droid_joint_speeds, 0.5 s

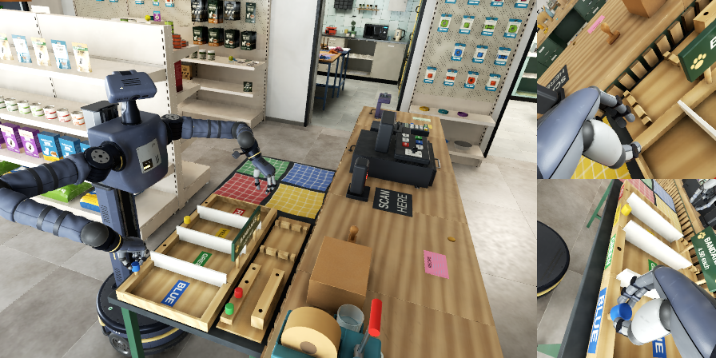R joints 52 103 -68 119 127 -56 -77, 336 -373 86, 4 0 -100, 23 97 1, 18, tips 15 30 124, 24 62 125, 6 64 125, -10 43 56, -22 42 51. L joints 80 42 -70 106 57 -83 53, 583 149 178, -1 0 -100, -99 12 1, 30, tips 15 -24 125, 24 -69 126, 6 -69 126, -10 -40 66, -21 -39 60. Torso joints 633. Base. Camera 1057 -1025 929, -31 82 -49, 92 39 5

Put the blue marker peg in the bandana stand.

[-0.01, -0.01, -0.02, 0.00, -0.01, 0.02, -0.01, 0.97, 0.000, 0.000, 0.000, 0.000, 0.000, 0.000, 0.000, 0.000, 0.000, 0.000, 0.000, 0.000, 0.000, 0.000, 0.000, 0.00, 0.00, 0.00, 0.00, 0.00, 0.00, 0.00, 0.69, 0.000, 0.000, 0.000, 0.000, 0.000, 0.000, 0.000, 0.000, 0.000, 0.000, 0.000, 0.000, 0.000, 0.000, 0.000, 0.000, 0.000, 0.000, 0.000]
